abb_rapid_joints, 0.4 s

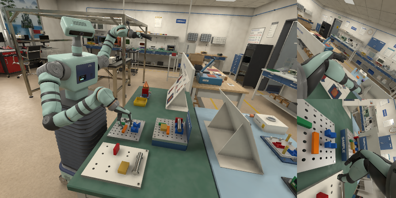R joints 36 38 -11 108 65 -98 8, 560 -252 104, 31 -32 -89, 71 70 0, 20, tips 12 17 105, 13 62 105, 5 37 62. L joints 23 136 23 125 -125 73 -39, 446 271 534, 88 -37 -28, -39 -92 0, 81, tips 13 10 103, 18 -89 104, 3 -89 105. Torso joints 259. Base. Camera 858 -808 548, -29 87 -41, 94 34 7
T_ROB_R: MoveAbsJ [36.4,37.6,-10.8,108.3,65.4,-98.0,8.3], vmax, fine, tool0;
T_ROB_R: g_MoveTo 19.8;
T_ROB_R: Set_thumb [12.1,17.0,104.7];
T_ROB_R: Set_index [12.6,62.3,105.2];
T_ROB_R: Set_middle [5.2,36.6,61.9];
T_ROB_L: MoveAbsJ [23.4,135.8,22.8,124.8,-125.3,73.0,-38.8], vmax, fine, tool0;
T_ROB_L: g_MoveTo 80.6;
T_ROB_L: Set_thumb [12.7,10.3,103.3];
T_ROB_L: Set_index [17.8,-89.0,104.3];
T_ROB_L: Set_middle [3.4,-89.5,105.3];
Set_torso [259.1];
Set_base [0.0,0.0,0.0];

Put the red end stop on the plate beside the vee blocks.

T_ROB_R: MoveAbsJ [34.9,37.8,-8.3,108.4,57.4,-103.6,21.1], vmax, fine, tool0;
T_ROB_R: g_MoveTo 19.7;
T_ROB_R: Set_thumb [12.2,16.9,104.7];
T_ROB_R: Set_index [12.5,62.1,105.1];
T_ROB_R: Set_middle [5.6,36.3,62.3];
Set_base [0.0,0.1,0.0];
